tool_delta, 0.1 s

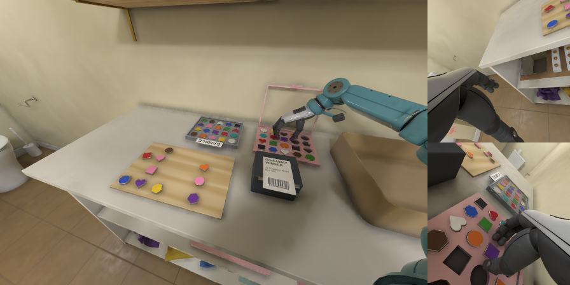R 299 350 485, -1 100 0, -95 -1 32, 38, tips 15 20 125, 24 73 126, 7 73 126. L -446 296 21, 0 100 0, 41 0 -91, 96, tips 15 12 123, 21 -106 124, 4 -106 125. Base. Head -24 38. Camera 380, 0 62 79, 100 0 0

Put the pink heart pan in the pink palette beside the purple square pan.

R500500500500500500499t500501499i500501500m500501500 B500500500 E501500
